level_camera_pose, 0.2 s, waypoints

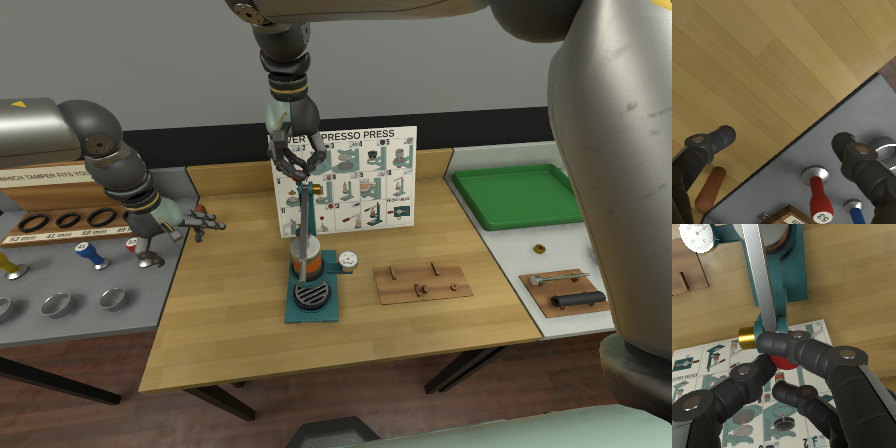R -74 324 441, 0 100 0, -100 0 2, 18, tips 0 -15 144, 23 -9 138, 0 21 147, -23 -4 141. L -362 495 370, -1 100 3, -69 1 -73, 74, tips 0 47 145, 23 -102 129, 0 -45 146, -23 -101 131. Base. Camera 642, 0 74 67, 100 0 0
R482581360500600500400500502018t500500500i500500500m500500500r500500500 L410624342499600503431501427074t500500500i500500500m500500500r500500500 B500500500

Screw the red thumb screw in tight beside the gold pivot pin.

R481581360500600500400500502020t500499499i500505502m500502500r500503500 L409624342499600503431501427075i500500499m500499500r500498498
